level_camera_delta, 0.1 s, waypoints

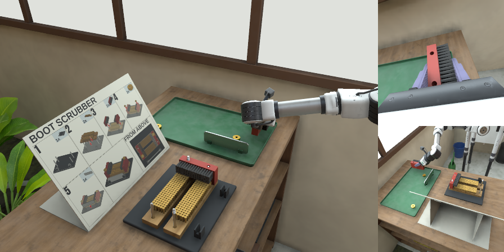R 267 660 1035, 37 57 73, 89 1 -45, 52. Base. Camera 729, -1 55 83, 100 2 0

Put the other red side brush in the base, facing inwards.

R458462450500476500490 B500500500
